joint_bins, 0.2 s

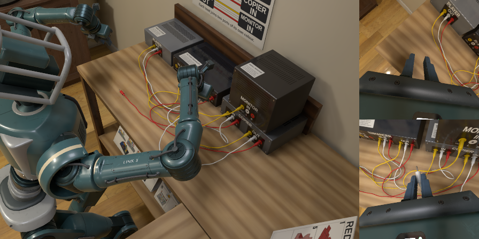R joints 115 40 -101 96 94 -66 31, 561 -131 184, 46 23 -86, 44 -90 -1, 11. L joints 132 72 -106 124 -96 100 -98, 415 354 204, 42 28 -86, 57 -82 0, 23. Torso joints 260. Base. Camera 1 -793 993, 39 55 -73, 83 -56 2

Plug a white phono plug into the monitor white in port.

127 132 120 110 121 125 136 0 128 128 128 128 128 128 128 53 129 128 128 128
